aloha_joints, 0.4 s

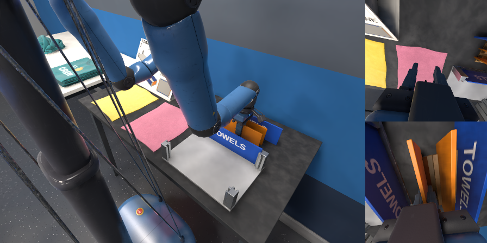R joints -4 15 74 0 -89 -86, 525 -183 862, 0 0 -100, 100 1 0, 10. L joints -6 14 98 0 -112 7, 508 169 987, 0 0 -100, 1 -100 0, 42. Torso joints 805. Base. Camera -157 -479 1502, 55 54 -64, 69 -72 -1
[-0.107, 0.240, 1.715, 0.003, -1.956, 0.118, 0.45, -0.073, 0.262, 1.290, -0.001, -1.553, -1.507, 0.11, 0.805, 0.000, 0.000, 0.000]

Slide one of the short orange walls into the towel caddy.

[-0.107, 0.239, 1.716, 0.003, -1.957, 0.118, 0.45, -0.073, 0.256, 1.356, -0.001, -1.614, -1.507, 0.00, 0.805, 0.000, 0.000, 0.000]
